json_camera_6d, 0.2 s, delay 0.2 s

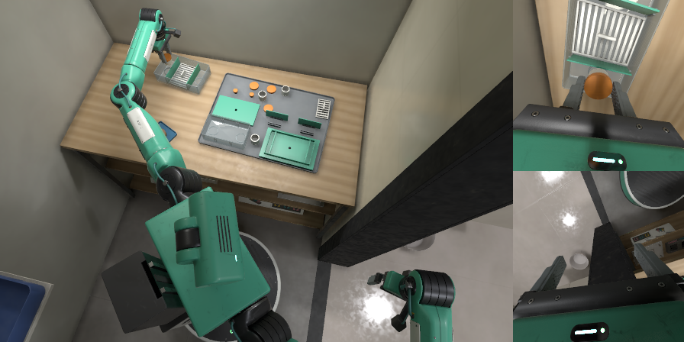R 375 333 855, 1 39 92, -90 -40 18, 110. L -414 -527 1422, 2 39 92, -31 88 -36, 42. Base. Camera 2014, -1 -39 -92
{"right": {"position": [0.375, 0.333, 0.855], "rotation": [-0.443, 0.827, -0.346, -0.896, -0.404, 0.182], "gripper": 0.110}, "left": {"position": [-0.414, -0.527, 1.422], "rotation": [0.950, 0.279, -0.140, -0.311, 0.879, -0.362], "gripper": 0.042}, "base": [0.000, 0.000, 0.000]}

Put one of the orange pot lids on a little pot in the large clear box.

{"right": {"position": [0.375, 0.333, 0.855], "rotation": [-0.443, 0.827, -0.346, -0.896, -0.404, 0.181], "gripper": 0.110}, "left": {"position": [-0.434, -0.529, 1.432], "rotation": [0.930, 0.334, -0.155, -0.367, 0.861, -0.351], "gripper": 0.033}, "base": [0.000, 0.000, 0.000]}
